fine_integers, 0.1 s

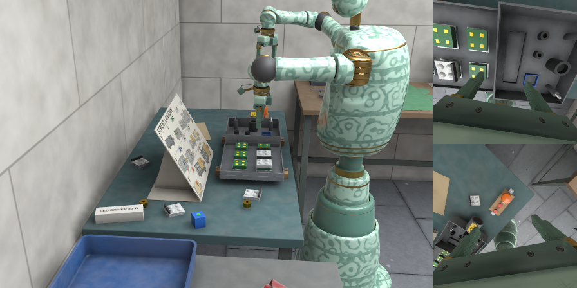R 419 -398 309, 1 0 -100, -50 -87 -1, 110. L 389 52 145, 0 0 -100, 0 -100 0, 86. Base. Camera 188 1831 792, 20 -90 -39, -98 -21 0
41930,-39825,30901,-30295,8112,-130,11000,38864,5224,14478,31385,42,76,8588,0,0,0

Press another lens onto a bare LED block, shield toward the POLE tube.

41942,-39836,30884,-30297,8109,-127,11000,38878,5232,14440,31403,42,78,8588,595,-4987,-323
